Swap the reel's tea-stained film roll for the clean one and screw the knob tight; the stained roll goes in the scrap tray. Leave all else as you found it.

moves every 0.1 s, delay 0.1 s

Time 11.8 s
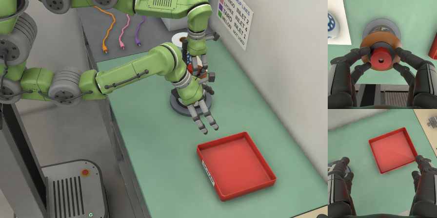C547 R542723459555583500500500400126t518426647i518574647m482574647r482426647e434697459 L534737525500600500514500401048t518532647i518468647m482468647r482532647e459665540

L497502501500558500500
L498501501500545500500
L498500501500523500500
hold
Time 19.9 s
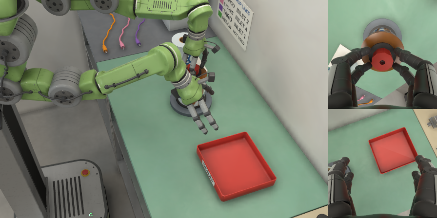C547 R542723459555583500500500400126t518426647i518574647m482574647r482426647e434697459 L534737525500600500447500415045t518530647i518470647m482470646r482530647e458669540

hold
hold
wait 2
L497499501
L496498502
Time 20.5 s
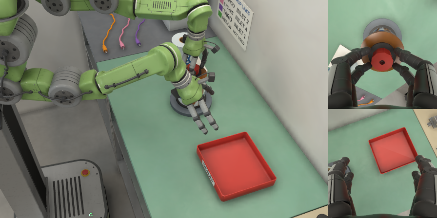C547 R542723459555583500500500400126t518426647i518574647m482574647r482426647e434697459 L534737525500600500447500415045t518530647i518470647m482470646r482530647e458669540

hold
hold
hold
L498499501500499500500t500498500i500501500m500501500r500499500
Re502499500 Lt500493500i500507500m500506500r500493500e502504500
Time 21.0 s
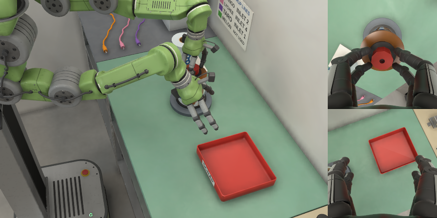C547 R542723459555583500500500400126t518426647i518574647m482574647r482426647e434697459 L534737525500600500447500415045t518530647i518470647m482470646r482530647e457670540

L498499500500499500500t500488500i500512500m500512500r500488500
Re502499500 L497500500500498500500t500497499i500504499m500504499r500496499e501507500
L498499501500497500500t500489496i500516495m500516495r500484495
L498499501500493500500t500499500i500500499m500503500r500497500
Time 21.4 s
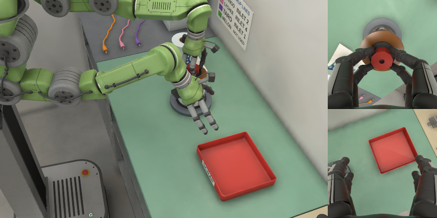C547 R542723459555583500500500400126t518426647i518574647m482574647r482426647e434697459 L534737525500600500449500414030t518522646i518477646m482478646r482522646e457672540

L498498501500475500500t500496499i500507498m500505499r500495499
L497498501500456499500t500488496i500517494m500515495r500484494
L497499501500446499500t500481492i500527489m500526488r500474488
L498498501499444500500t500479491i500530487m500528487r500472487
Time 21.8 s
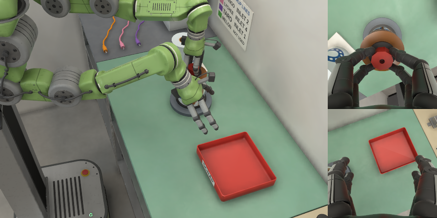C547 R542723459555583500500500400126t518426647i518574647m482574647r482426647e434697459 L534737525500600500490500401025t519520646i518479645m482481645r482519645e457676540

L498498501499443500500t500478490i500532485m500530486r500470485
L498497501500443500500t499477490i500533484m500530485r500469484
L498497501500443500500t499478489i500532484m500529485
L498497501500444500500t499478490i500531485m500527486r500470485
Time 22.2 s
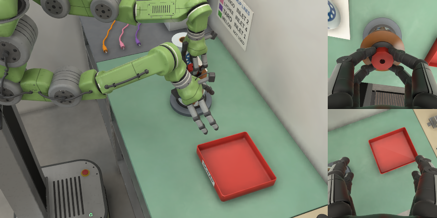C547 R542723459555583500500500400126t518426647i518574647m482574647r482426647e434697459 L534737525500600500565500424023t519519645i518480645m482483645r482518645e458679540

L497497501500443500500
L497497502500443500500t499479491i500530486m500526487r500471486
L497497502500443500500
L497497502500444500500
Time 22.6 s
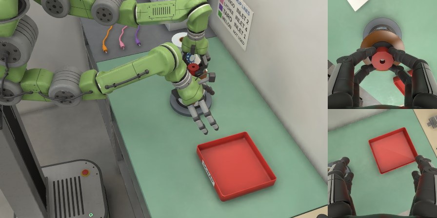C547 R542723459555584500500500400126t518426647i518574647m482574647r482426647e434697459 L534737525500600500600500495023t519519645i518480645m482483645r482518645e458682540

L497497502500444500500
L496496502500443500500t499480491i500529487m500525488r500472486
L496496502500443500500
L496496501499444500500
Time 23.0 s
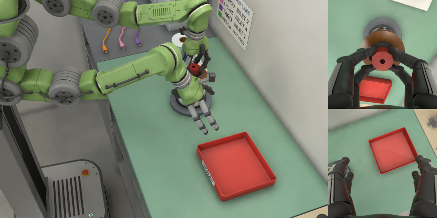C547 R542723459555584500500500400126t518426647i518574647m482574647r482426647e434697459 L534737525500600500573500569023t519519646i518480645m482483645r482518645e458684540

L496496501499443500500
L496496501500443500500
L496496501500444500500
L495496501500444500500
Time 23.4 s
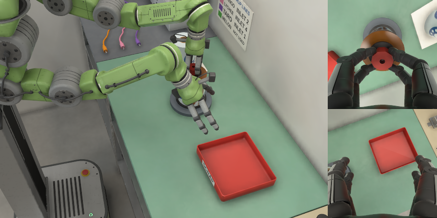C547 R542723459555584500500500400126t518426647i518574647m482574647r482426647e434697459 L534737525500600500500500600023t519519645i518480645m482483645r482518645e458685540

L495496500500444500500
L496496500500443500500
L496495500499443500500i501528487m501525488r501473487
L496495500499444499500i501528487m501525488r501473487
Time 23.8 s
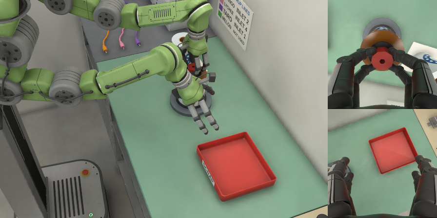C547 R542723459555584500500500400126t518426647i518574647m482574647r482426647e434697459 L534737525500600500428500569023t519519645i518480645m482483645r482518645e458685540

L496495500500444499500m501525488r501473487
L496495499500447500500t499481491i501528487m501525488r501473487
L497495499500466500500
L497495500500487500500
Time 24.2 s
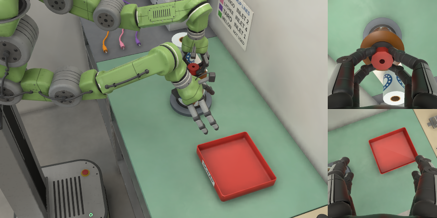C547 R542723459555584500500500400126t518426647i518574647m482574647r482426647e434697459 L534737525500600500400500500023t519519645i518480645m482483645r482518645e458686540

hold
hold
L497497500t499485494i501522491m501520492r501479491
L497498499t500495499i500508498m500507498r500493498
